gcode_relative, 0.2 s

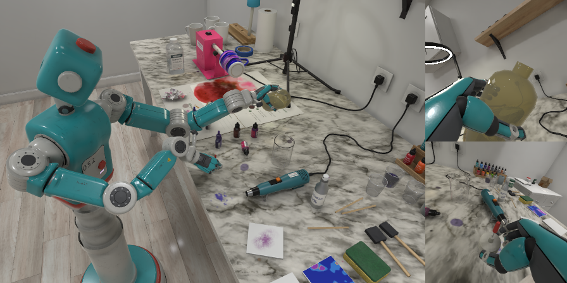R 384 197 92, 4 56 -83, 100 -6 1, 16, tips 11 14 82, 10 49 83, 4 30 42, -7 29 37, -14 27 34. L 508 450 228, 75 38 -54, -10 -74 -66, 55, tips 12 9 81, 14 -56 83, 4 -55 85, -8 -56 81, -18 -56 72. Camera 656 -434 759, -31 71 -64, 91 40 0

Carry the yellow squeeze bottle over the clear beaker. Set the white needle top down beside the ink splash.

T1 G91 G1 X0.1 Y-0.4 Z-17.8 A0.0 B0.0 C0.0 S0.6
T2 G91 G1 X-0.4 Y0.3 Z-18.0 A0.0 B0.0 C0.0 S39.2
